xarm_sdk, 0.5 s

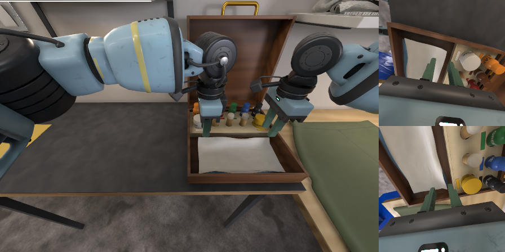R 511 -251 86, 1 -1 -100, 100 0 1, 30. L 511 -50 85, 0 -1 -100, 100 1 0, 30. Base. Head 0 43. Camera 228 0 362, 73 0 -68, 0 -100 0
right.set_servo_cartesian([511.4, -251.2, 85.9, 179.7, 0.5, 89.9])
right.set_gripper_position(235)
left.set_servo_cartesian([511.1, -50.5, 85.2, 179.9, 0.5, 90.5])
left.set_gripper_position(233)
base.move(0.0, 0.0, 0.0)
head.move(0.0, 43.1)

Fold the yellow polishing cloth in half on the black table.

right.set_servo_cartesian([508.8, -238.2, 88.3, 179.7, 0.5, 89.9])
right.set_gripper_position(258)
left.set_servo_cartesian([508.5, -37.0, 87.6, 179.9, 0.5, 90.5])
left.set_gripper_position(264)
base.move(0.1, 0.2, 0.0)
head.move(-0.1, 43.0)
